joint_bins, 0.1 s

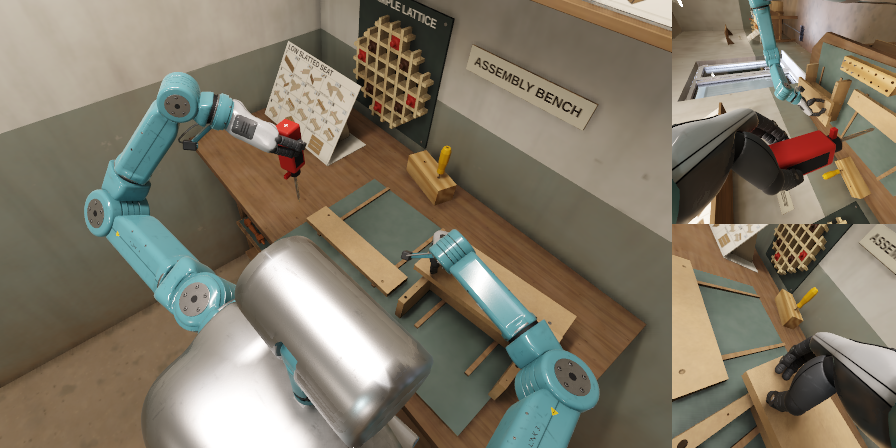R joints 87 7 -82 83 50 -71 54, 552 69 139, 1 1 -100, 91 42 1, 28, tips 15 26 124, 24 68 125, 6 68 125. L joints 119 96 -61 115 124 -76 -73, 378 382 452, 79 5 -61, -7 100 0, 36, tips 16 -21 124, 24 -72 126, 6 -71 125. Torso joints 315. Base. Camera -25 -134 959, 47 44 -77, 69 -73 0

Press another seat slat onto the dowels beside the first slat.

127 128 127 127 127 129 128 74 128 128 128 128 128 128 128 128 128 128 128 128 128 128 128 128 54 128 128 128 128 128 128 128 128 128 128 128 128 128
